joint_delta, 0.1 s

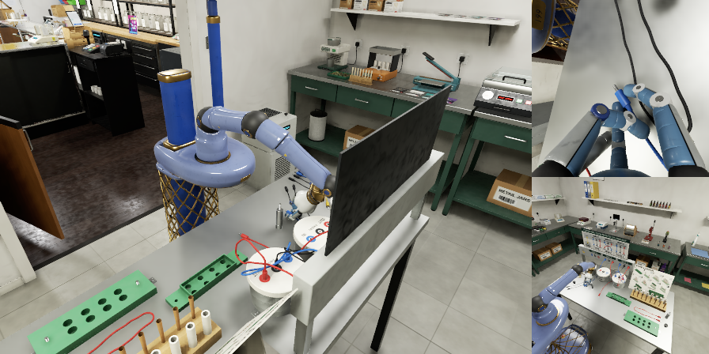R joints 14 70 29 63 -21 94 16, 495 13 17, -65 3 -76, 76 -2 -65, 26, tips 0 29 102, 17 4 148, -17 4 148. Torso joints 581. Base. Camera 1103 -832 794, -56 65 -51, 75 66 2

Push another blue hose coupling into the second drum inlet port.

R500502499501499497500506t500500500i499513498m502512498 B500500500
